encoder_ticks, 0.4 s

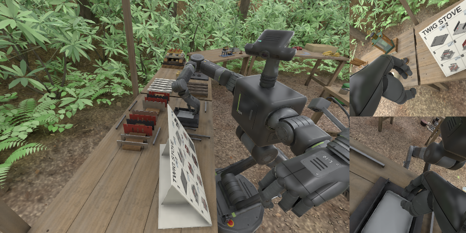R joints 115 61 -115 122 123 -95 -100, 279 -280 71, -1 -21 -98, -94 33 -6, 7, tips 16 35 124, 22 57 126, 4 56 125, -12 56 121, -28 55 110. L joints -2 86 64 113 95 -108 20, 321 456 323, 0 0 -100, -100 0 0, 30, tips 15 -24 124, 24 -70 125, 6 -70 125, -10 -40 66, -22 -39 60. Torso joints 210. Base. Camera 577 596 644, -16 -81 -56, -98 18 4
3359,2746,737,3436,3446,963,914,7,16,35,124,22,57,126,4,56,125,-12,56,121,-28,55,110,2027,3024,2780,3332,3125,819,2278,30,15,-24,124,24,-70,125,6,-70,125,-10,-40,66,-22,-39,60,210,0,0,2048

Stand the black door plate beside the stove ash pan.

3361,2693,763,3170,3576,1040,958,20,15,29,124,21,64,125,4,64,125,-12,65,121,-27,67,110,2031,3028,2783,3329,3128,816,2278,30,15,-24,124,24,-70,125,7,-69,125,-9,-40,66,-21,-39,60,207,0,0,2048
